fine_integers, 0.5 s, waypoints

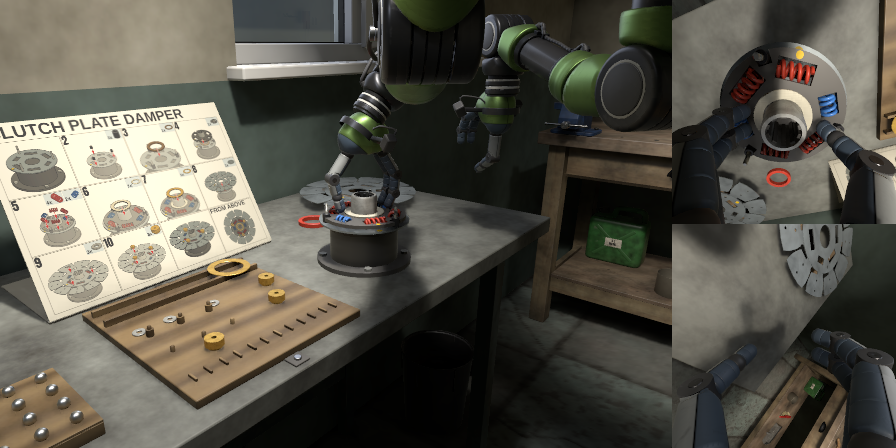R 408 -435 148, 52 -33 -79, 66 -43 61, 60, tips 0 -39 145, 12 38 146, -12 38 146. L 462 -144 96, 0 0 -100, 40 92 0, 72, tips 0 45 145, 12 -44 147, -12 -44 147. Base. Camera -86 529 347, 64 -70 -32, -74 -67 -1
40800,-43518,14837,22246,12091,4179,6001,0,-3915,14544,1151,3795,14636,-1152,3795,14636,46227,-14387,9640,6362,30732,-30,7151,0,4477,14545,1152,-4416,14690,-1151,-4353,14676,0,0,0

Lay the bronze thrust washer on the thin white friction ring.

40800,-43517,14838,22249,12091,4181,6053,0,-3965,14492,1151,3831,14640,-1152,3831,14640,48181,-10502,14115,8328,30263,-28,7235,0,4425,14546,1151,-4422,14689,-1151,-4322,14677,-2,15,1
